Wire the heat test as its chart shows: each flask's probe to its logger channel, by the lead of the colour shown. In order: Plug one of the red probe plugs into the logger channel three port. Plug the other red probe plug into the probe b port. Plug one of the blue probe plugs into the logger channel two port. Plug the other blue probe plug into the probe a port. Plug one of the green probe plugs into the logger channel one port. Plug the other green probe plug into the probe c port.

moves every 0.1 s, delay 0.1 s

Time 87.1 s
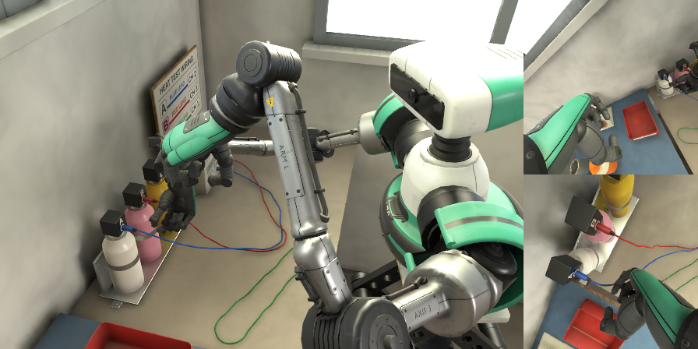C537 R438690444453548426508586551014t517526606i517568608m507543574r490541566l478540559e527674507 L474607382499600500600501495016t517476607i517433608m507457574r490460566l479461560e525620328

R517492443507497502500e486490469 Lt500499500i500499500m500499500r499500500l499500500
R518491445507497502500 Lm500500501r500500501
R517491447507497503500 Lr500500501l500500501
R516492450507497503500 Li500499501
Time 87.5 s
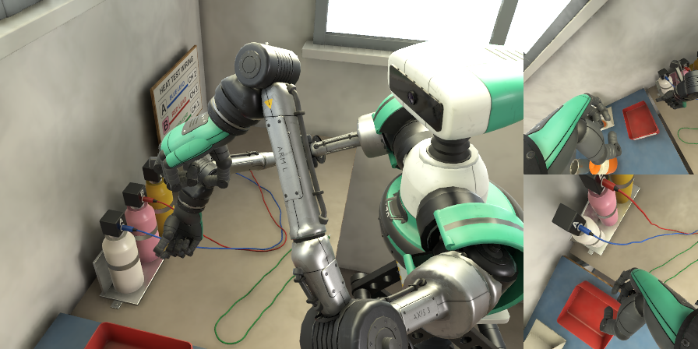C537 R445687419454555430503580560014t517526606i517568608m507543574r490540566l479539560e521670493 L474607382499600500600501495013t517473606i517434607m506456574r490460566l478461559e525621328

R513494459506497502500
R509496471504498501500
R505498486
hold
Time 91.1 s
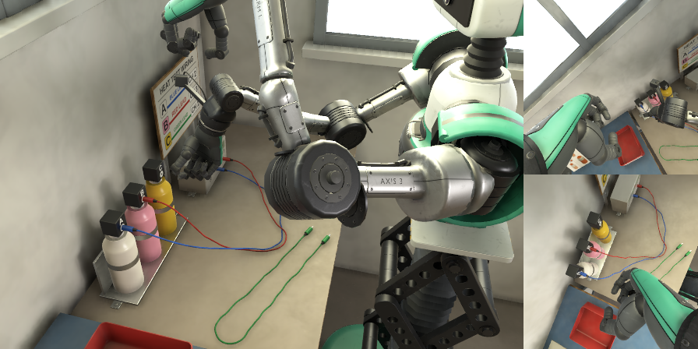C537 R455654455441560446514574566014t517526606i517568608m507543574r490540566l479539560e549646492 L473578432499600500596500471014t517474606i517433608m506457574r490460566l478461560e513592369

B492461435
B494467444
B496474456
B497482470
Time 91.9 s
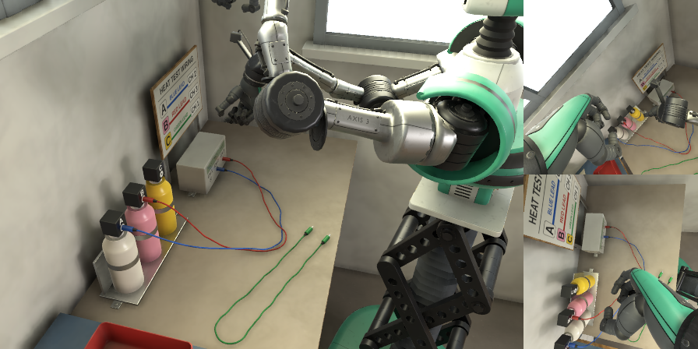C537 R474654510429560463530574560014t517526606i517568608m507543574r490540566l479539560e574646522 L486577482499600500585501448014t517474606i517433608m506457574r490460566l478461560e508591413

B508475455
B510469443
B512464434
B512461429
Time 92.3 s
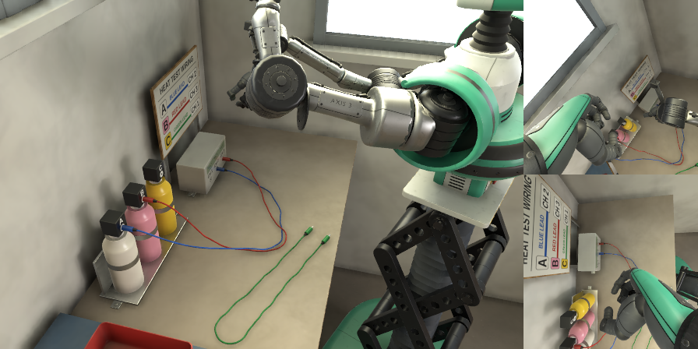C537 R483654537425560472538573556014t517526606i517568608m507543574r490540566l479539560e585646536 L491578508500600501578501437014t517474606i517433608m506457574r490460566l478461560e505592436

B512461428
B512462429
B511465434
B510469442
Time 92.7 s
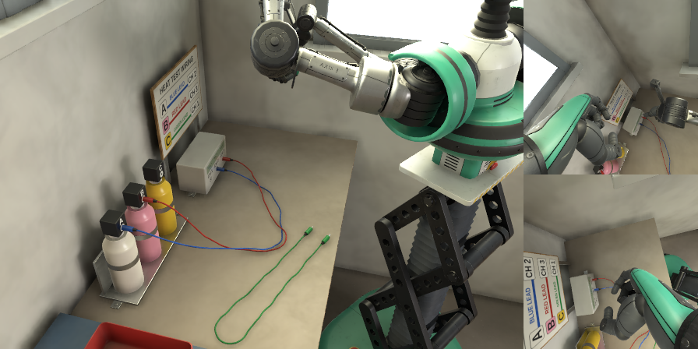C537 R506654579421560489549574547014t517526606i517568608m507543574r490540566l479539560e605646557 L508578550500600500563500422014t517474606i517433608m506457574r490460566l478461560e507592476

B508474453
B506482467
B504490482
hold
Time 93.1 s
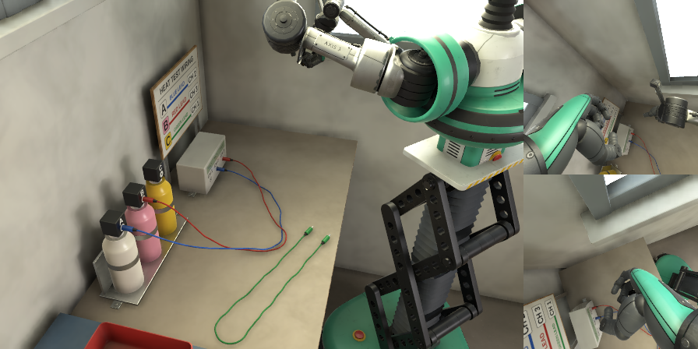C537 R528654605420559500555574539014t517526606i517568608m507543574r490540566l479539560e622646568 L526577576499600500551500414014t517474606i517433608m506457574r490460566l478461560e513591502

hold
hold
hold
hold
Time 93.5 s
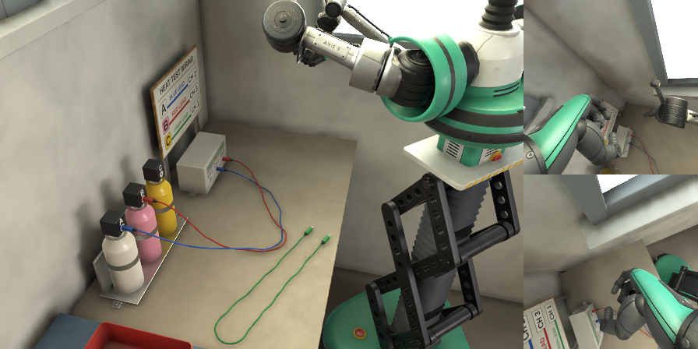C537 R528654606420560501555574539014t517526606i517568608m507543574r490540566l479539560e623646569 L526577576500600501550501414014t517474606i517433608m506457574r490460566l478461560e513591504

L502500502
L495504501500497500500
L480514502502490499500
L462529504504482499500
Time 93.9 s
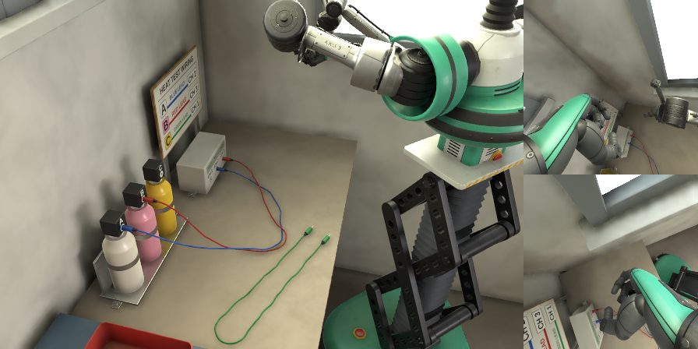C537 R529654606420560501555574539014t517526606i517568608m507543574r490540566l479539560e623646569 L526578577499600500552501414014t517474606i517433608m506457574r490460566l478461560e513592504

L444544503505474500500
L431558498506467502500
L423567489506464506500
L421572477506464511500
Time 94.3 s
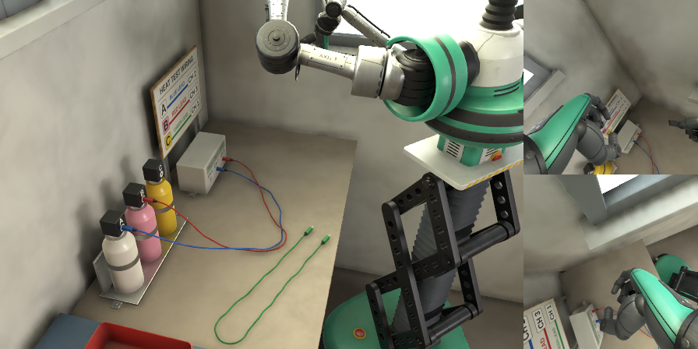C537 R529654606420560501555574539014t517526606i517568608m507543574r490540566l479539560e623646569 L503596578498600507579506439014t517474606i517433608m506457574r490460566l478461560e508602495

L425571465506466515500
L434565457505472517500
L446555454503478518500
L459544457502484518500
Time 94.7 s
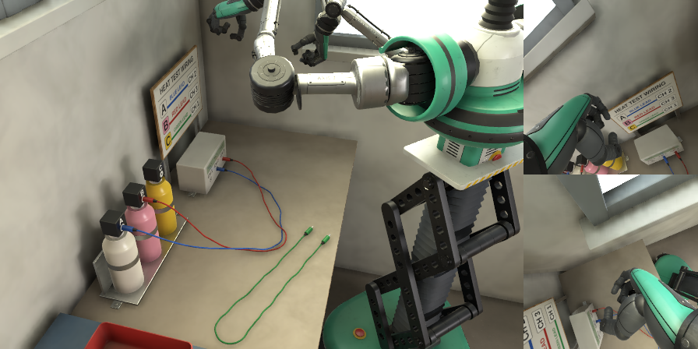C537 R528654606420560501555574539014t517526606i517568608m507543574r490540566l479539560e623646569 L471626565475596510595526482014t517474606i517433608m506457574r490460566l478461560e505614475

L472532464501490515500
L483521474500495511500
L491511486500497506500
L497504495
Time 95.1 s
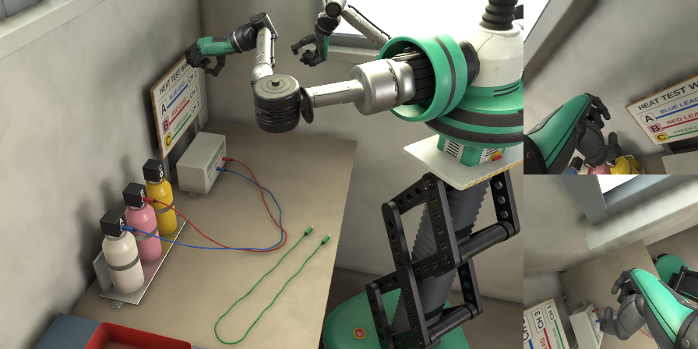C537 R529654606420560501555574539014t517526606i517568608m507543574r490540566l479539560e623646569 L456640550454588507589546498014t517474606i517433608m506457574r490460566l478461560e507616461

hold
hold
hold
hold
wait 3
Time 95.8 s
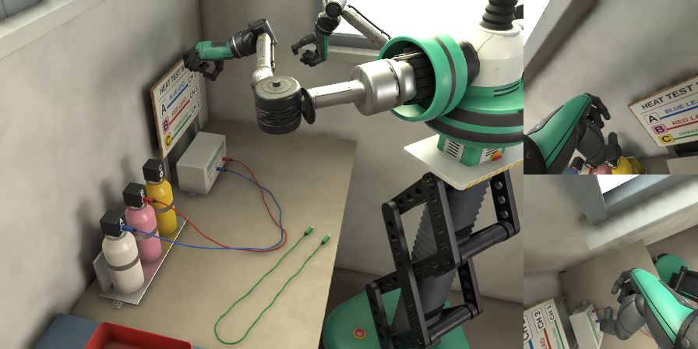C537 R529654606420560501555574539014t517526606i517568608m507543574r490540566l479539560e623646569 L455641548452588506588548499014t517474606i517433608m506457574r490460566l478461560e508616460

hold
L501503500500501501500
L503514498499503503500
L507529495499505504500
L512543492499508505500
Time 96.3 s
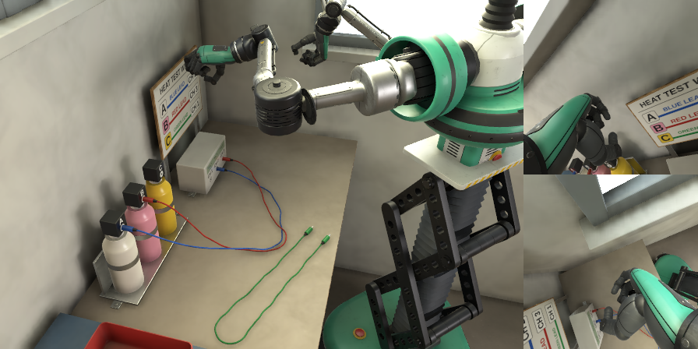C537 R529654606420560501555574539014t517526606i517568608m507543574r490540566l479539560e623646569 L456645548450586507586550496014t517474606i517433608m506457574r490460566l478461560e508616459

L520555489498512504500
L532566485498516501500
L546574478498519497500
L560577469498520492500
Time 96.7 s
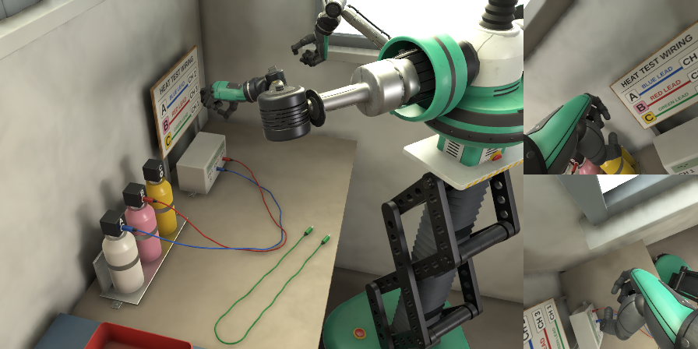C537 R528654606420560501555574539014t517526606i517568608m507543574r490540566l479539560e623646569 L467671543449585515582553478014t517474606i517433608m506457574r490460566l478461560e510615450

L572574461497520486500
L581565454497519480500
L584554450496517477500
L581540450496513476500e507477491
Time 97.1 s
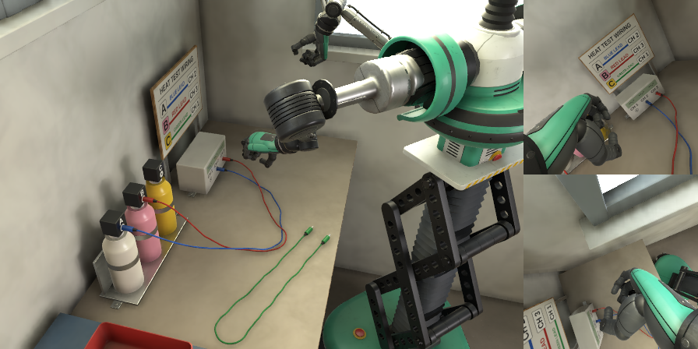C537 R529654606420560501555574539014t517526606i517568608m507543574r490540566l479539560e623646569 L500701525476594522582532452014t517474606i517433608m506457574r490460566l478461560e514609441

L572527455496510477500e505478496
L558516463496507481500e503481499
L540508475497504486500
L521503487498501492500
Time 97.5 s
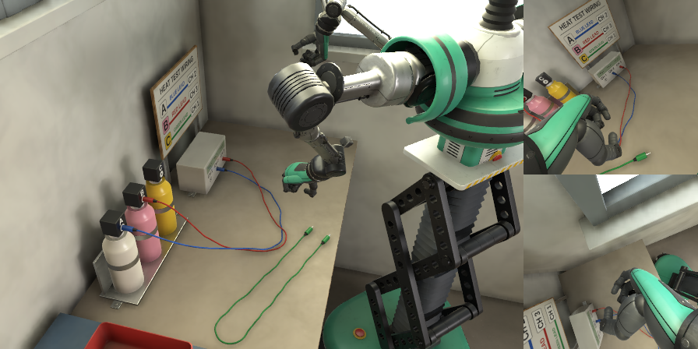C537 R529654606420560501555574539014t517526606i517568608m507543574r490540566l479539560e623646569 L530712506507598517580504441014t517474606i517433608m506457574r490460566l478461560e517601438

hold
hold
hold
hold
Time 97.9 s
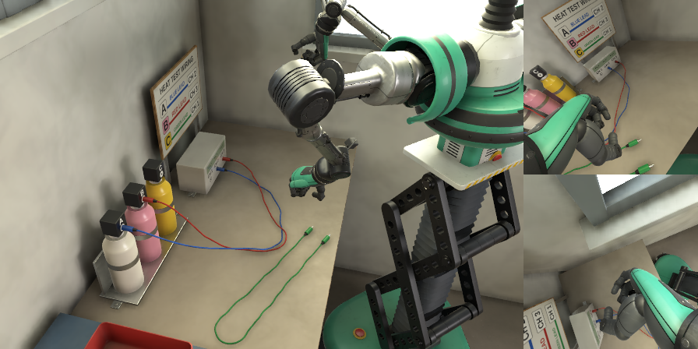C537 R529654606420560501555574539014t517526606i517568608m507543574r490540566l479539560e623646569 L533712504512598516580500440014t517474606i517433608m506457574r490460566l478461560e517599438

L500500500
hold
L500509500
L500521500
L500535500
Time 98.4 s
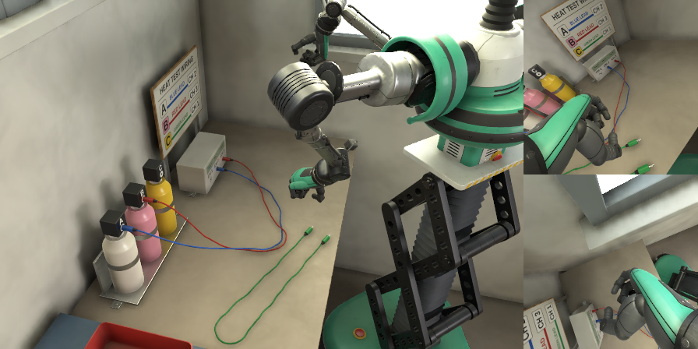C537 R529654606420560501555574539014t517526606i517568608m507543574r490540566l479539560e623646569 L533715504512598516580500440014t517474606i517433608m506457574r490460566l478461560e516600439

L499545500500501500500
L499548500
L500546500
L501536500
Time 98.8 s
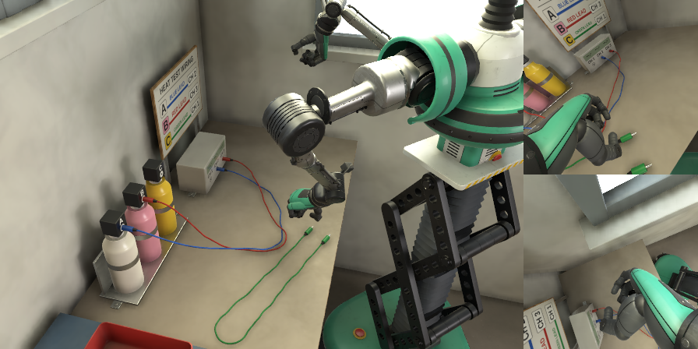C537 R528654606420560501555574539014t517526606i517568608m507543574r490540566l479539560e623646569 L533734504512598516579500439014t517474606i517433608m506457574r490460566l478461560e514617442

L501525499
L500513499
L500505500
hold
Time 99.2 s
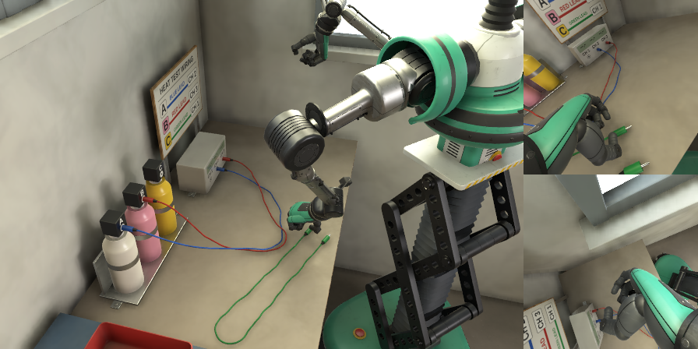C537 R529654606420560501555574539014t517526606i517568608m507543574r490540566l479539560e623646569 L533744503512598516580500439014t517474606i517433608m506457574r490460566l478461560e515627444

hold
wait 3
L501501500
L504504499
L506508498500501500500
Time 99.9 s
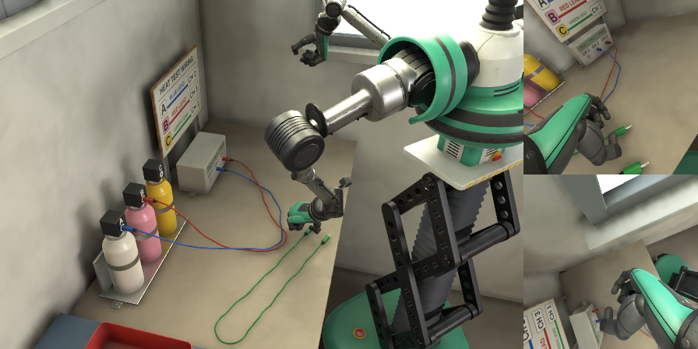C537 R529654606420560501555574539014t517526606i517568608m507543574r490540566l479539560e623646569 L534744504512598516580500439014t517474606i517433608m506457574r490460566l478461560e515628444

L505511498
L502512498
L501509499
L500506500
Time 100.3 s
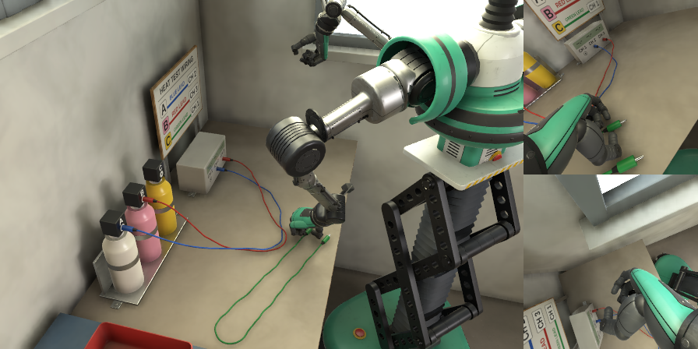C537 R529654606420560501555574539014t517526606i517568608m507543574r490540566l479539560e623646569 L535749503512598516579500439014t517474606i517433608m506457574r490460566l478461560e516632445

hold
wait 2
L500500500
L500501500
hold
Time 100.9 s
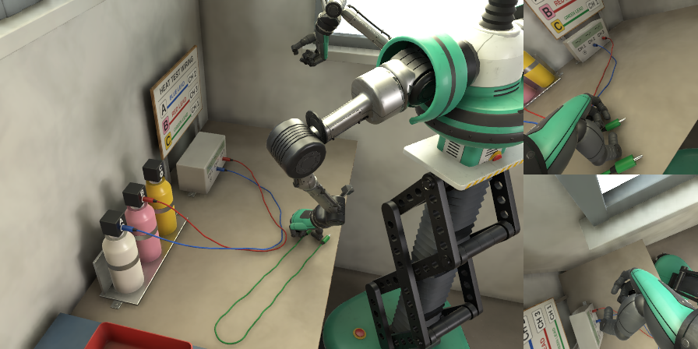C537 R529654606420560501555574539014t517526606i517568608m507543574r490540566l479539560e623646569 L535750503512598516579500439014t517474606i517433608m506457574r490460566l478461560e516633446

L500501500
hold
hold
L501500500t500499500i500502500
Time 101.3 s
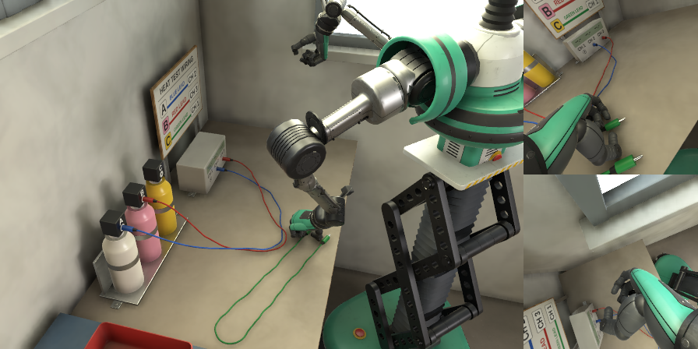C537 R529654606420560501555574539014t517526606i517568608m507543574r490540566l479539560e623646569 L535750503512598516579500439014t517474606i517433608m506457574r490460566l478461560e517633446

L501500501t500495500i500505500
Li500505500
Li501505500
Li501505500
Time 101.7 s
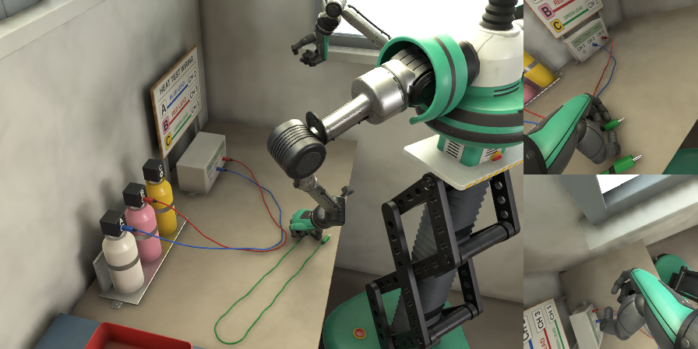C537 R529654606420560501555574539014t517526606i517568608m507543574r490540566l479539560e623646569 L536750503512598516579500439008t517470606i518437608m506457574r490460566l478461560e517634446

Lt501498500i501505500
Li500505500
Lt500497500i500505500
Lt500501500i500501499
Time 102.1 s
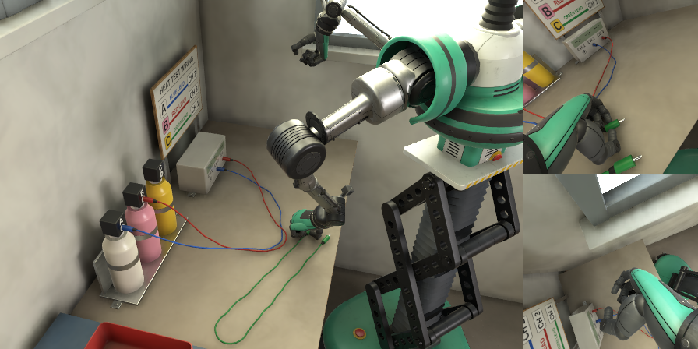C537 R529654606420560501555574539014t517526606i517568608m507543574r490540566l479539560e623646569 L535750503512598516579500439003t518468606i518442608m506457574r490460566l478461560e517634446

Lt500497498i501503497m500500499r500500499l501500499
Lt501493496i502507495m500500497r500500497l501500497
Lt501491496i501508496
Lm500500497r500500497l501500497
